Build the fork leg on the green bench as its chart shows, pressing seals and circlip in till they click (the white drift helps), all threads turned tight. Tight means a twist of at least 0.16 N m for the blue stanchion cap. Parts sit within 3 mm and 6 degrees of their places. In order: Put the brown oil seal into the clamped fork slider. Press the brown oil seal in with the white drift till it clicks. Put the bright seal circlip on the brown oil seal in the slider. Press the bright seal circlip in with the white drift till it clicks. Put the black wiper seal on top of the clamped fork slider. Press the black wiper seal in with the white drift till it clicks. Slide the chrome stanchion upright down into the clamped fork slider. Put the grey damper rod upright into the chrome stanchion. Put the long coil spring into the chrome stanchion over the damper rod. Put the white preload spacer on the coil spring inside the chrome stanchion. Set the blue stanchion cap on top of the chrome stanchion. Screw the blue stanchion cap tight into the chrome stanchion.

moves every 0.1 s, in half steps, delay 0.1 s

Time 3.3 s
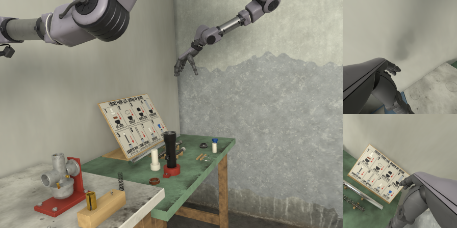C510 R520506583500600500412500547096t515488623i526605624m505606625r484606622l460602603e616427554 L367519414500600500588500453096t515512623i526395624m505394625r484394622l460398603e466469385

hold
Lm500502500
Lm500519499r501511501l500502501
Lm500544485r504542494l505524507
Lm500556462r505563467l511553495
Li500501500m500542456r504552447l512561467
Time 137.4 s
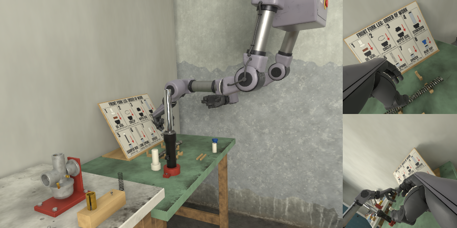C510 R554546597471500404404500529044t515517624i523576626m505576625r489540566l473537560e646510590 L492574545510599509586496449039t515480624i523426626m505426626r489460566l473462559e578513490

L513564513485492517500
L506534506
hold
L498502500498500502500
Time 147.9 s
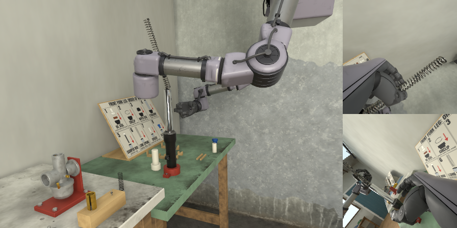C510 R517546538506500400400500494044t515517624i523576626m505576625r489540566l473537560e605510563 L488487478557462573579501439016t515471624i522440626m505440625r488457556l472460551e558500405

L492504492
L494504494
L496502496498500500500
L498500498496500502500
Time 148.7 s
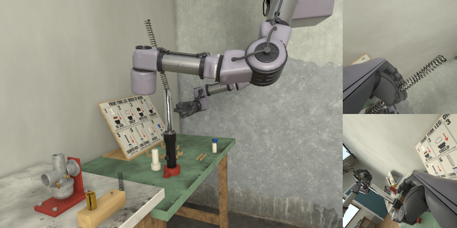C510 R517546538506500400400500494044t515517624i523576626m505576625r489540566l473537560e605510563 L489488480559474576579501439016t515471624i522440626m505440625r488457556l472460551e558499403

L521498525477500517500
L520500527477500517500
L519506525481500515500
L515510521485500511500
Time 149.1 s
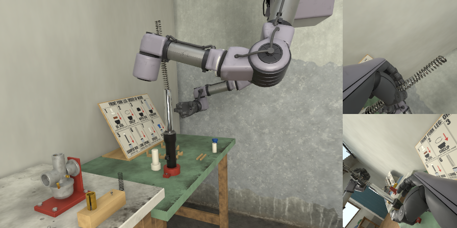C510 R517546538506500400400500494044t515517624i523576626m505576625r489540566l473537560e605510563 L493489485561494579579501439016t515471624i522440626m505440625r488457556l472460551e560500404

L509508513492500508500
L504502504496500504500t503477492m500508497
hold
hold
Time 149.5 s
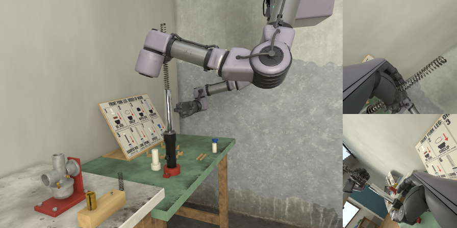C510 R517546538506500400400500494044t515517624i523576626m505576625r489540566l473537560e605510563 L494490487561499579579501439016t515471624i522440626m505439625r488457556l472460551e560500404

L502516500
L502536500
L502552502
L500558502
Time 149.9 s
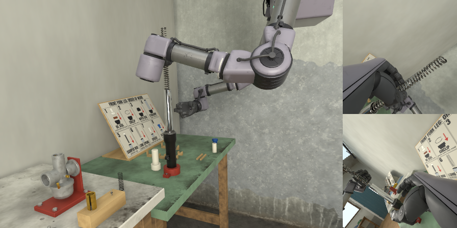C510 R517546538506500400400500494044t515517624i523576626m505576625r489540566l473537560e605510563 L495497487561499579579501439016t515471624i522440626m505439625r488457556l472460551e562502407

L500558502
L500558500
L500550500
L500536500
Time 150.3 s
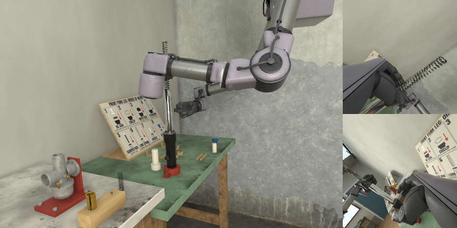C510 R517546538506500400400500494044t515517624i523576626m505576625r489540566l473537560e605510563 L495508487561499579579501439016t515471624i522440626m505439625r488457556l472460551e563504411

L500520500
L500506500
hold
hold
Rt500503500i500497500m500497500 L500500500t501488497i500506498m500504499
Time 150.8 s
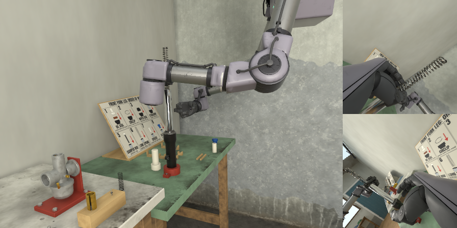C510 R517546538506500400400500494044t515517624i523576626m505576625r489540566l473537560e605510563 L495511487561499579579501439016t515471624i522440626m505439625r488457556l472460551e563504412

Rt500510499i500494499m500495499l500500499 Lt501500500i500501500m500501500
Rt500501500i500498500m500499500l500501500 Lt500501500i500499500m500499500
Rt500504500i500497500m500497500
Rt500497501i500501501m500501501l500500501 Lt500500499i500499500m500499500
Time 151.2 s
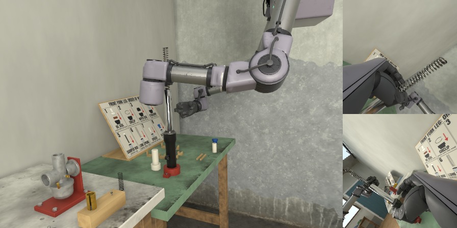C510 R517546538506500400400500494036t515522624i523573625m505573625r489540566l473538559e605510563 L495511487561499579579501439020t515473624i522438626m505438626r488457556l472460551e563504412

Ri500501500 Li500499500m500498500
Lt500504500i501495500m500495500
Lt500507500i501490499m500491499r500502505l500501504
Lm500492500r500501505
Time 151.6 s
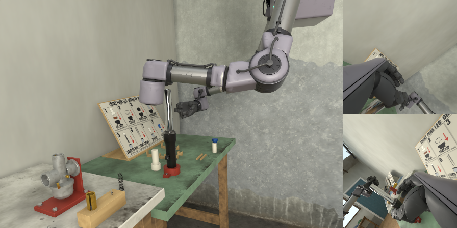C510 R517546538506500400400500494038t515521625i523573625m505573626r489540566l473538560e605510563 L495511487561499579579501439027t515476624i522434626m505433625r488458557l472460551e563504412

Lt500502501m500495500r500501505l500501504
Lr500501505l500501504
Lt500499500r500501505l500501504
R508508502504500500500 L492498492r500501504l500501504
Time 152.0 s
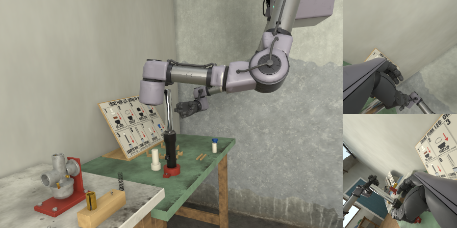C510 R517546538506500400400500494038t515521625i523574625m505573626r489540566l473538560e605510563 L495511487561499579579501439035t515478625i523428625m505429625r489460564l473461557e563504412

R522522509510500501500 L479496475
R537538516518502501500 L470494462i500501500l500501501
R551552521526502501500 L466494458
R561560524530500502500 L476494467
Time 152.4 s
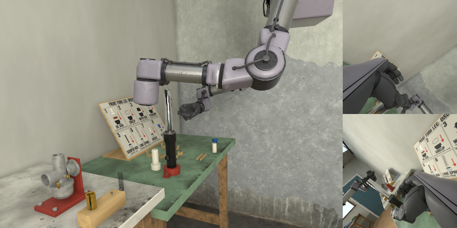C510 R524553541505513401400500495038t515521625i523574625m505573626r489540566l473538560e612511564 L489510480561499579579501439035t515478624i523429625m505429625r489460566l473462559e558501409

R565566526532500502500 L489496483
R565568526534502502500
R569570526534502500500
R567566524532502500500 L500502500
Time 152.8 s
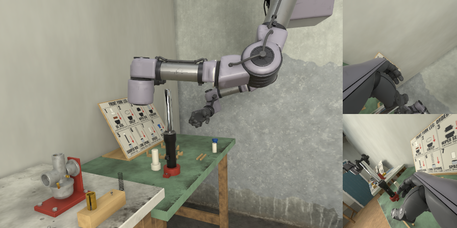C510 R537568547504536407400500496038t515521625i523574625m505573626r489540566l473538560e623512565 L488509478561499579579501439034t515478624i523429625m505429625r489460566l473463559e556500408

R563564524532502502500
R557558521530500502500
R547548517524500501500
R531532512516500501500
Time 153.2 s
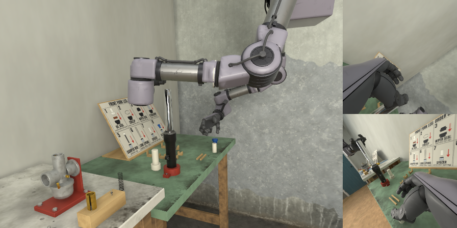C510 R550581551503555416400500496038t515521625i523574625m505573626r489540566l473538560e632512564 L488510478561499579579501439034t515478624i523429625m505429625r489460566l473463559e556500408

R514514505508500500500
hold
hold
R487510489
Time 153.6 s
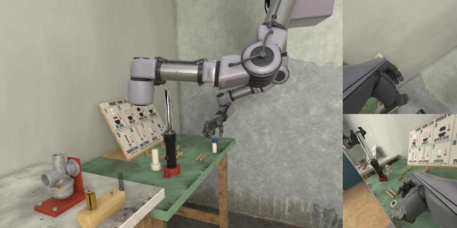C510 R551583552503558418400500496038t515521625i523574625m505573626r489540566l473538560e634512564 L488510478561499579579501439034t515478624i523429625m505429625r489460566l473463559e556500408

R477522479
R478534469
R492538467
R500538472500502498500
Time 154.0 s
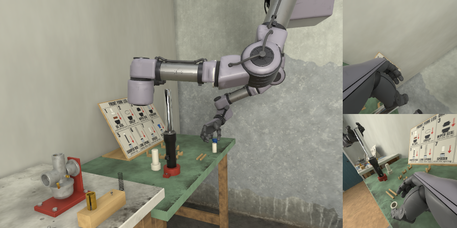C510 R548590547503557418400500496038t515521625i523574625m505573626r489540566l473538560e627513560 L488510478561499579579501439034t515478624i523429625m505429625r489460566l473463559e556500408

R501528480
R501516488
R500506496
hold
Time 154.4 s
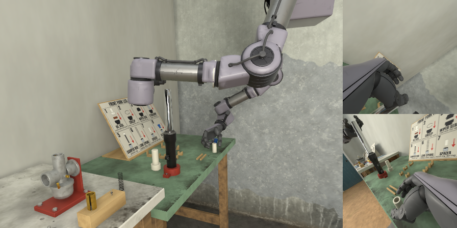C510 R548594544503557418400501497038t515521625i523574625m505573626r489540566l473538560e624513559 L488510478561499579579501439034t515478624i523429625m505429625r489460566l473463559e556500408

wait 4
R502500502
hold
hold
hold
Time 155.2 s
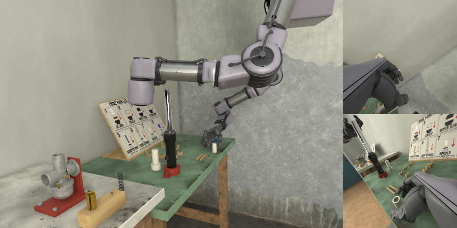C510 R548594544503557418400501497038t515521625i523574625m505573626r489540566l473538560e624513559 L488510478561499579579501439034t515478624i523429625m505429625r489460566l473463559e556500408

Rt500503500i500498500m500498500
Rt500506500i500495500m500494500
hold
Rt500505500i500495500m500494500
Rt500505500i500495500m500494500
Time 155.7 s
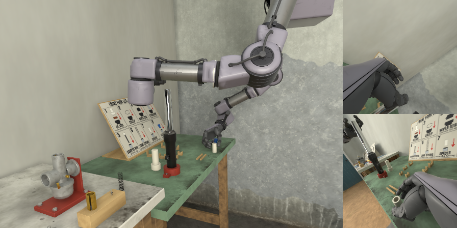C510 R548594544503557418400501497027t515526625i522569625m505567626r489540566l473538560e624513559 L488510478561499579579501439034t515478624i523429625m505429625r489460566l473463559e556500408

Rt500505500i500495500m500494500
Rt500505500i500495500m500494500
Rt500505500i499495500m500494500
Rt500500499i499495500m500499500
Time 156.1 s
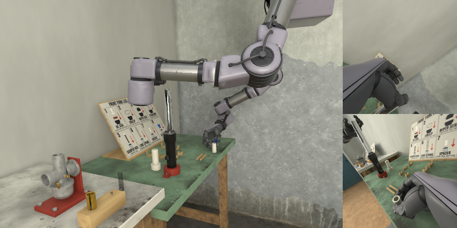C510 R548594544503557418400501497017t515530625i522563626m505562626r489540566l473538560e624513559 L488510478561499579579501439034t515478624i523429625m505429625r489460566l473463559e556500408

Rt500502499i500498500m500497499
Rt500508498i500498499m500496498l500500499
Rt501513497i500497498m500494497r500500497l500500497
R500498500t501515496i500495498m500493497
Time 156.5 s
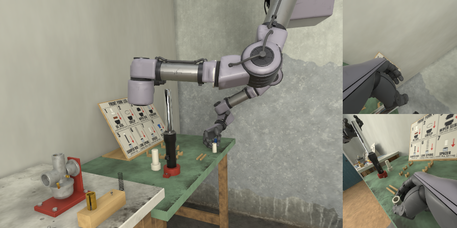C510 R548594544503557418400501497016t515531625i522562625m505561626r489540565l473538559e624513559 L488510478561499579579501439034t515478624i523429625m505429625r489460566l473463559e556500408

R500482500r500500497
R498462500r500500497l500500498
R486442501l500500498
R470424502i500494498r500500497l500500498
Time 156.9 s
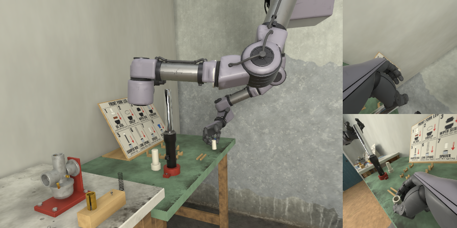C510 R547586544503557418400501497015t515532624i522562625m505561626r489540561l473538556e629513558 L488510478561499579579501439034t515478624i523429625m505429625r489460566l473463559e556500408

R456412503r500501497l500500498
R450408503
R448404505r500501497l500501498
R448404505
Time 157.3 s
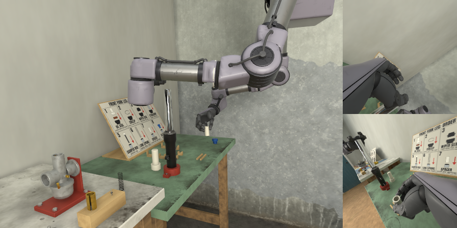C510 R537567545503558418400501497015t515531624i522562625m505561626r488541558l473538554e630513557 L488510478561499579579501439034t515478624i523429625m505429625r489460566l473463559e556500408

R448404505
R448402505r500501499l500501498
R450406505500498502500
R450406503
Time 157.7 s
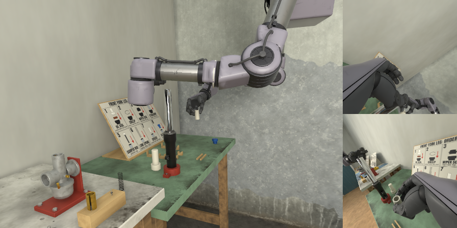C510 R526547546503558418400500497015t515531624i522562625m505561626r488542556l472539552e624513557 L488510478561499579579501439034t515478624i523429625m505429625r489460566l473463559e556500408

R448404503
R446402505
R448406505
R448402505
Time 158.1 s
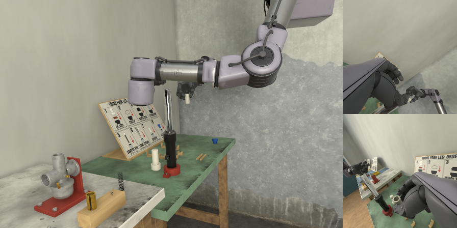C510 R515526547503558418400500497015t515531624i522562625m505561626r488542556l472539551e613512558 L488510478561499579579501439034t515478624i523429625m505429625r489460566l473463559e556500408

R450408503
R452412505
R460424504
R468438504
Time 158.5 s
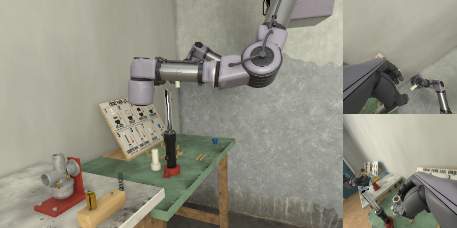C510 R505508548503558418400500496015t515531624i522562625m505561626r488542556l472539551e600509560 L488510478561499579579501439034t515478624i523429625m505429625r489460566l473463559e556500408

R482466501
R494490500
hold
hold
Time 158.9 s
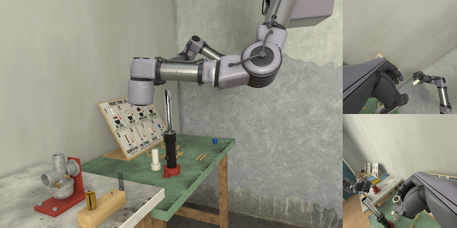C510 R503503548503558418400500496015t515531624i522562625m505561626r488542556l472539551e596507560 L488510478561499579579501439034t515478624i523429625m505429625r489460566l473463559e556500408

hold
B500499507
B499498521
B498496537
B498495550
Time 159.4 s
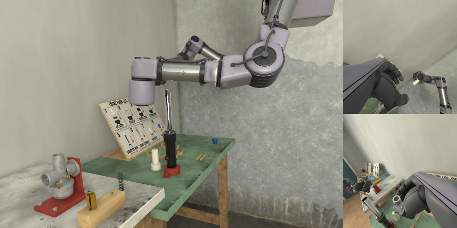C510 R501504544506558419400500493015t515531624i522562625m505561626r488542556l472539551e593507560 L489510474558499581581501442034t515478624i523429625m505429625r489460566l473463559e561500405

B498494561
B498493569
B497493574
B497493575
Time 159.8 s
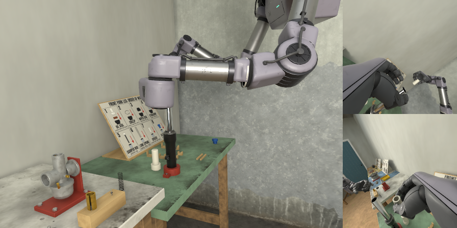C510 R495504524521558421403500475015t515531624i522562625m505561626r488542556l472539551e581507556 L495510452542499591591501458034t515478624i523429625m505429625r489460566l473463559e580500398

B497493574
B498493569
B498494560
B498495549
